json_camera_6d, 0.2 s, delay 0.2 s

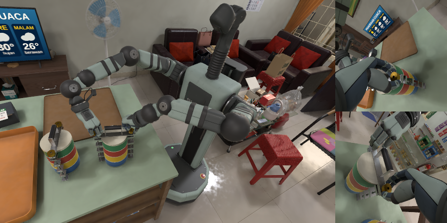R -306 89 723, -14 72 68, 74 53 -41, 19, tips 13 24 104, 20 55 105, 5 56 105, -9 34 53. L -162 83 762, -15 72 67, 84 45 -30, 18, tips 13 -24 104, 20 -55 104, 5 -55 105, -8 -33 54. Base. Camera 810, 15 -73 -67
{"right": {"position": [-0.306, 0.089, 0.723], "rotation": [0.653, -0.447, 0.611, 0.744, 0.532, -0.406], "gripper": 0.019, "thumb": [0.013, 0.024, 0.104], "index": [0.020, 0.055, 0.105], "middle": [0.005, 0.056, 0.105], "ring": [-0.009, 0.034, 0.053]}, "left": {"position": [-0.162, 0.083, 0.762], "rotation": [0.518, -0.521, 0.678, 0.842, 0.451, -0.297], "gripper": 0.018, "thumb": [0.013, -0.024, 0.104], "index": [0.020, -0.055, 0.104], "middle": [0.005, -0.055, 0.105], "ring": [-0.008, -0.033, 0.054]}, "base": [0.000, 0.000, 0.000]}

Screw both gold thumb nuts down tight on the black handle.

{"right": {"position": [-0.305, 0.089, 0.723], "rotation": [0.951, -0.089, 0.297, 0.274, 0.690, -0.670], "gripper": 0.005, "thumb": [0.013, 0.032, 0.102], "index": [0.019, 0.052, 0.104], "middle": [0.005, 0.053, 0.104], "ring": [-0.009, 0.034, 0.050]}, "left": {"position": [-0.162, 0.083, 0.762], "rotation": [0.894, -0.194, 0.404, 0.423, 0.661, -0.620], "gripper": 0.003, "thumb": [0.013, -0.035, 0.101], "index": [0.019, -0.050, 0.103], "middle": [0.005, -0.048, 0.103], "ring": [-0.008, -0.033, 0.050]}, "base": [0.000, 0.000, 0.000]}
